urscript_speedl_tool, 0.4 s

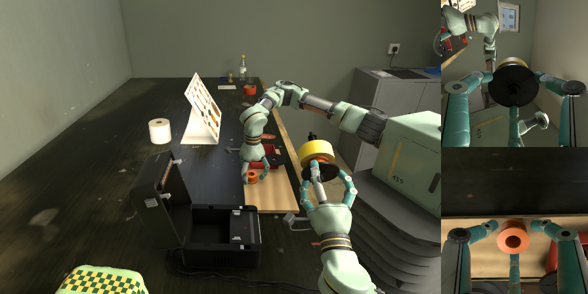R 110 598 854, 0 100 0, 54 0 84, 64, tips 0 -40 147, 34 20 147, -35 20 147. L 239 375 536, 4 -42 91, -52 -79 -34, 80, tips 0 46 147, 42 -26 146, -42 -25 146. Base. Camera 1456, -1 48 88, 100 1 0

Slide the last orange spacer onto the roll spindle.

speedl(in_tool([-0.002, 0.000, -0.003, 0.00, 0.00, 0.00]), a=5) # right
rq_move(168) # right
set_thumb([0.000, 0.021, 0.000]) # right
set_index([-0.017, -0.009, 0.000]) # right
set_middle([0.020, -0.010, 0.000]) # right
speedl(in_tool([0.000, 0.000, 0.000, 0.00, 0.00, 0.00]), a=5) # left
rq_move(138) # left
set_thumb([0.000, 0.000, 0.000]) # left
set_index([0.000, 0.000, 0.000]) # left
set_middle([0.000, 0.000, 0.000]) # left
set_base([0.000, 0.000, 0.000])
